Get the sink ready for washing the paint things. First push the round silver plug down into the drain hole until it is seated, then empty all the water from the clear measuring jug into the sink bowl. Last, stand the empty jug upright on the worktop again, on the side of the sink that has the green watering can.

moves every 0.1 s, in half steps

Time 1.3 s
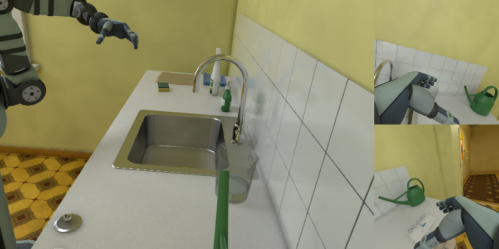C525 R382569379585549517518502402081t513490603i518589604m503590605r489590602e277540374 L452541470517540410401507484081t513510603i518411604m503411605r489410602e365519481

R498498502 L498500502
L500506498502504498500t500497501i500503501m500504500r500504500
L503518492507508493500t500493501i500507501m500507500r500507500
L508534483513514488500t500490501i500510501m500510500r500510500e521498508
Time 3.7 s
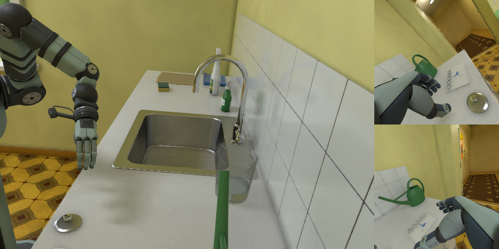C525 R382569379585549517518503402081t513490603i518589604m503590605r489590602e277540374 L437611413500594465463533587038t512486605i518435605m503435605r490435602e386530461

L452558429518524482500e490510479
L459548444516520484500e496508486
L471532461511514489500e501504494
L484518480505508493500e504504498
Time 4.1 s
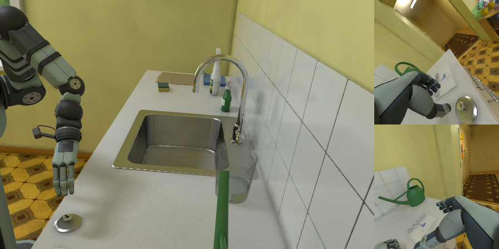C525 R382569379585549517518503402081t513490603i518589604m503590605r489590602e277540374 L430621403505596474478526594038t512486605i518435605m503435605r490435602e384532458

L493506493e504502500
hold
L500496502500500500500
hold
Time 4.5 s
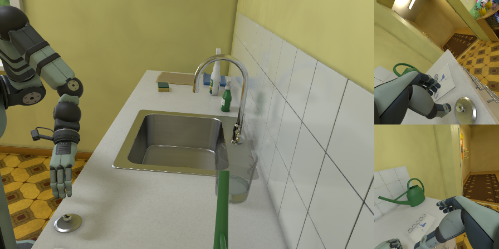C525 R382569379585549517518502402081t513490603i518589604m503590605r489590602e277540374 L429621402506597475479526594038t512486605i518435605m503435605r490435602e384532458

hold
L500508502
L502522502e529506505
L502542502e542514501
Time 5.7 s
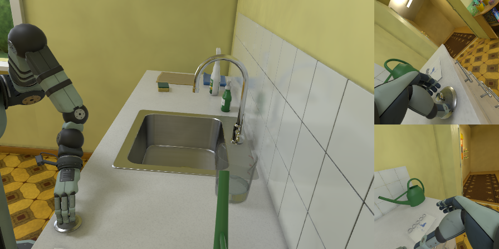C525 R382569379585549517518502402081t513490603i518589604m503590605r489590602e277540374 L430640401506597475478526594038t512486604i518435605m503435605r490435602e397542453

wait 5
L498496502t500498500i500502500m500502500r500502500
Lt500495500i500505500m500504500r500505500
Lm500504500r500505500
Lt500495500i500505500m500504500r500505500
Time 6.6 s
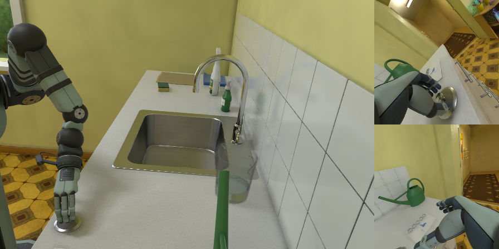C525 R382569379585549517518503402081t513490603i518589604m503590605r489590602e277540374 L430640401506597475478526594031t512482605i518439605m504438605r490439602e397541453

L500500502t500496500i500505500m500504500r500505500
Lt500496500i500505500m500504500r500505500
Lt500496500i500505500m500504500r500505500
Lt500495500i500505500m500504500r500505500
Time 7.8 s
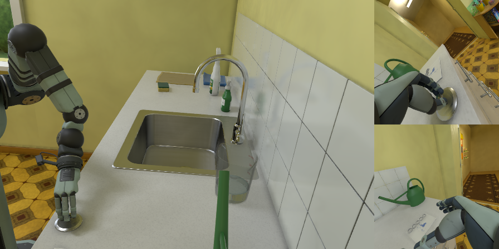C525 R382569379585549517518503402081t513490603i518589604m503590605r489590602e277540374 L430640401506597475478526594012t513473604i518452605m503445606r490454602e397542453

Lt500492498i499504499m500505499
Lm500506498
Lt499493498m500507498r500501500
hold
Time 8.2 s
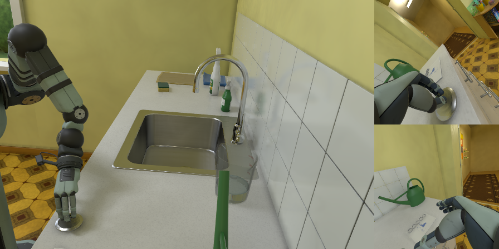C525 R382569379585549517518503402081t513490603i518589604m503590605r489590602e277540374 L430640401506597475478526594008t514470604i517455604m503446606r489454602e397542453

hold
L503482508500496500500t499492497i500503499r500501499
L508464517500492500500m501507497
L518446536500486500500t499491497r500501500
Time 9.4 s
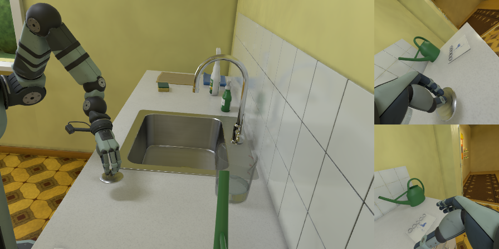C525 R382569379585549517518503402081t513490603i518589604m503590605r489590602e277540374 L451627436514597478448526581007t514470604i517456604m503446606r489455602e401530475

L553496597500476500500
L555496596502476498500
L557494596502476498500
L555494596500478500500
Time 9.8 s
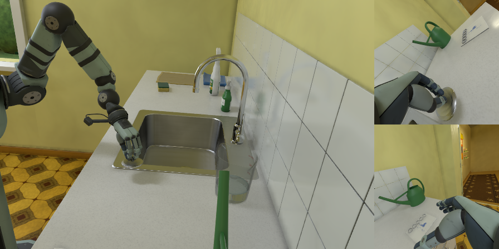C525 R382569379585549517518502402081t513490603i518589604m503590605r489590602e277540374 L463627456517597481434526571007t513470604i517456604m504446605r489455602e406530486

L555492596500478500500
L553494597500476500500
L553496595500476500500t497490497i500501500m500508497r501502499
L555500592500476498500
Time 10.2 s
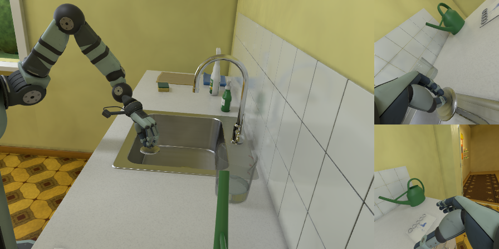C525 R382569380585549517518502402081t513490603i518589604m503590605r489590602e277540374 L475626476520597484423526559007t513470604i517456604m504446605r489456602e411531496

L555506592500476498500
L553518593500476500500
L551526591500476500500
L550536589502476498500
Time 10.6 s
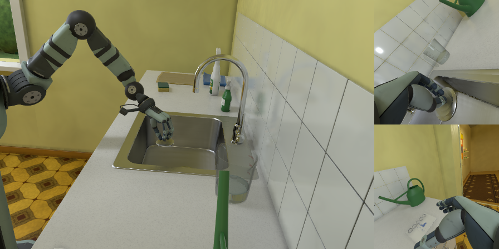C525 R382569380585549517518502402081t513490603i518589604m503590605r489590602e277540374 L487630496522597487414525545007t513470604i517456604m504446605r490456602e417536504

L550544585500476498500
L547552581500476500500
L543558578500476500500
L543564574500476498500
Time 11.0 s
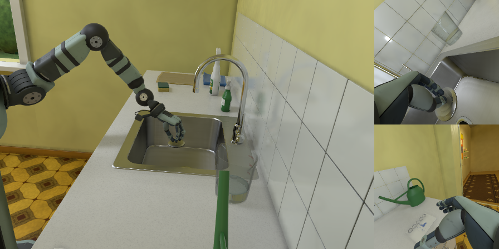C525 R382569380585549517518502402081t513490603i518589604m503590605r489590602e277540374 L497641513524597492408525530007t513470604i517456604m504446605r490456602e425547512

L540566572500476498500
L538570566500478498500
L535576560500482498500
L528582549500488500500
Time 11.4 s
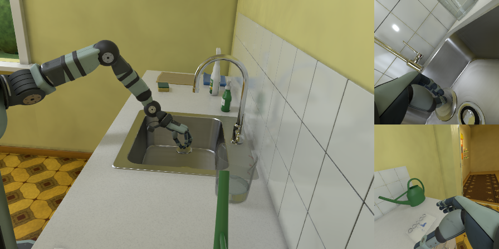C525 R382569380585549517518502402081t513490603i518589604m503590605r489590602e277540374 L506657527525597495405526515007t513470604i517456604m504446605r490456602e432562520

L520578536500492500500
L511562523
L503540512502498498500
L498518504
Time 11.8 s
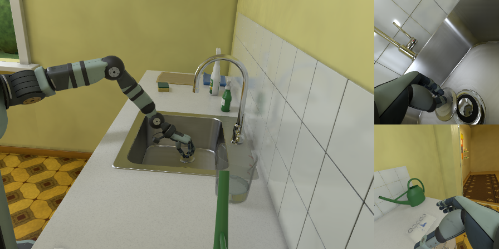C525 R382569380585550517518502402081t513490603i518589604m503590605r489590602e276540374 L509671533525597497404526512007t513470604i517456604m504446605r490456602e434575526

hold
hold
hold
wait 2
L498496498
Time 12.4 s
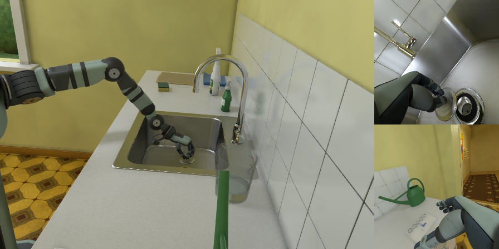C525 R382569380585549517518502402081t513490603i518589604m503590605r489590602e277540374 L509671533526597497404526512007t513470604i517456604m504446605r490456602e434576526

L496496496
hold
hold
hold
L497512494
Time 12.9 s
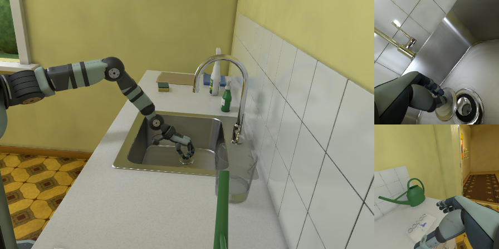C525 R382569380585549517518502402081t513490603i518589604m503590605r489590602e277540374 L509671533526597497404526512007t513470604i517456604m504446605r490456602e434576526

L497528488
L494540483t496490496m500509496r500502499
L494544481
L494536485
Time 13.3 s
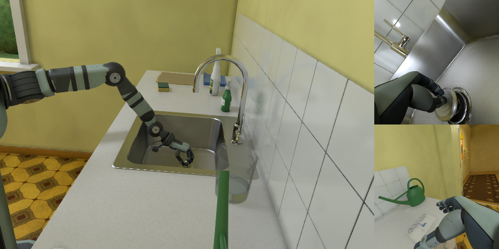C525 R382569380585549517518502402081t513490603i518589604m503590605r489590602e277540374 L509679530526597497404526512007t513471604i517456604m503447605r490456602e435582526

L497524492
L498518496
L496516498
L496516500
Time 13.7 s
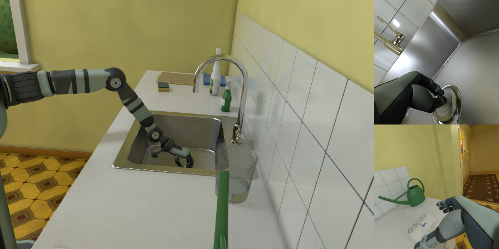C525 R382569380585549517518502402081t513490603i518589604m503590605r489590602e277540374 L509684529526596497404526512006t513470604i517456604m503446605r489456602e435586526

L496516498t496492497i500499500m501509496e499518506
L496514500498500502500t496492497i501500500
hold
L496508500t498493498i500504499
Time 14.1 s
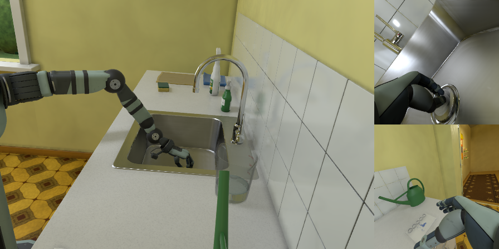C525 R382569379585549517518502402081t513490603i518589604m503590605r489590602e277540374 L509685529526596497404527511005t512469603i518456604m504446605r489455602e435588528

hold
hold
L496504502
L498500502i500500499
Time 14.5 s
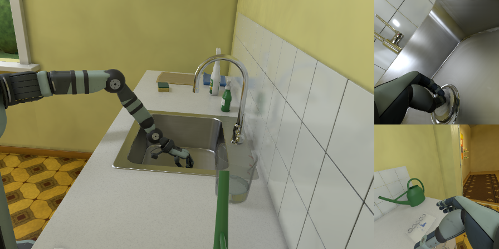C525 R382569379585549517518502402081t513490603i518589604m503590605r489590602e277540374 L509685529526596496404526511004t513469604i518458604m504446605r489455602e435588528

L500498504
L501500506
L501504506
L498508504t497493498m500507498
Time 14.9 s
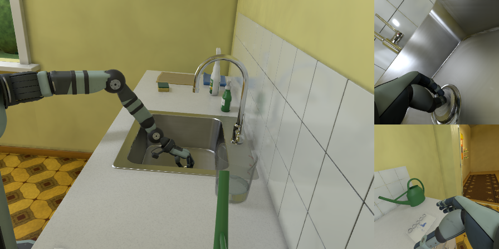C525 R382569379585549517518502402081t513490603i518589604m503590605r489590602e277540374 L509685529526597496404526511005t513470604i518458603m504447605r489456602e435588528

Lt497492497m500508497
hold
hold
L498506504t499496499m500504499r500501500
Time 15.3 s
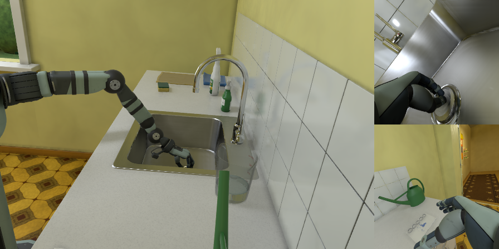C525 R382569379585549517518502402081t513490603i518589604m503590605r489590602e277540374 L509685529526597496404526511005t513469603i518458603m503447605r489456602e435589528

L498502504t500500501m500500501r500500501
L498500504t500501500i500499500m500499500r500499500
hold
L498498502t499502500i500498500m500499499r500498499
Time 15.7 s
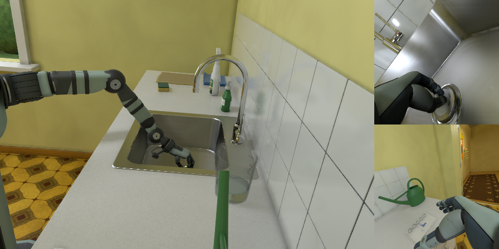C525 R382569379585549517518502402081t513490603i518589604m503590605r489590602e277540374 L510685529526597496404526511006t514470603i518457603m503445605r489455602e435588528

L498492502i500498500
L498476500t499507501i500493501m500495500r500495500
L498454496502502498500t499513501i500484502m500491500r500489500
L494426487504504496500t499515500i500481502m500489500r500480500
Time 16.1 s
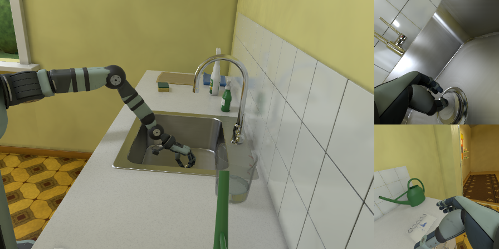C525 R383569380585550517518502402081t513490603i518589604m503590605r489590602e277540374 L510679529526596497404526512025t513479604i518445605m503438605r489447602e435584528

L493406475507510491500t500513500i500484501m500489500r500481500
L491398457513516486500t500511500i500487500m500490500r501488501
L489400443518522482500t500510500i500489500m500490500r500489500
L489404435522524479500t500511500i500489500m500489500r500489500
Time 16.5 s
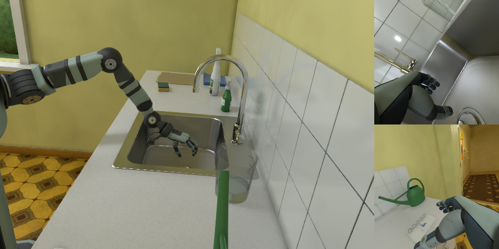C525 R382569379585549517518502402081t513490603i518589604m503590605r489590602e276540374 L509659519536593502410534527054t512493604i518428605m503425605r490428602e434566519

L488404433520524480500t500511500i500489500m500489500r500488500
L492404432520526480500t500508500m500493500
L496406432520526480500m500498500
L502406433520524480500m500501500
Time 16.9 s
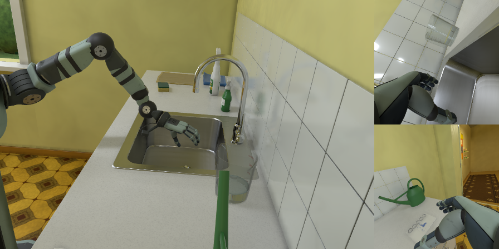C525 R382569380585549517518502402081t513490603i518589604m503590605r489590602e277540374 L508639505551586508423541548072t512503604i518419605m503417605r490418602e429552508

L509406435518524480500m500502500
L515406434518524478500
L519408435518524478500
L523408437516524478500
